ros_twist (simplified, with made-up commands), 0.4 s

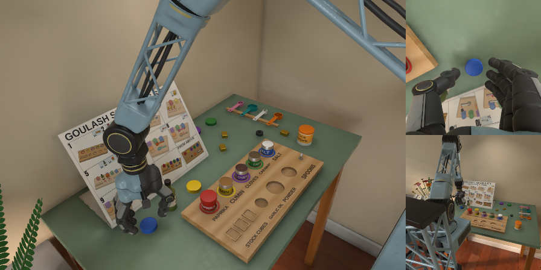R 673 283 52, 0 0 -100, 43 90 0, 59, tips 0 -42 176, 30 41 178, 0 40 178, -30 41 178. Camera 166 518 686, 60 -55 -58, -70 -72 -5

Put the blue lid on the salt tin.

twist: {linear: {x: 0.003, y: 0.004, z: -0.053}, angular: {x: 0.00, y: 0.00, z: 0.00}}
gripper: {position: 0.059}
thumb: {thumb_x: 0.000, thumb_y: 0.000, thumb_z: 0.000}
index: {index_x: 0.000, index_y: 0.000, index_z: 0.000}
middle: {middle_x: 0.000, middle_y: 0.000, middle_z: 0.000}
ring: {ring_x: 0.000, ring_y: 0.000, ring_z: 0.000}
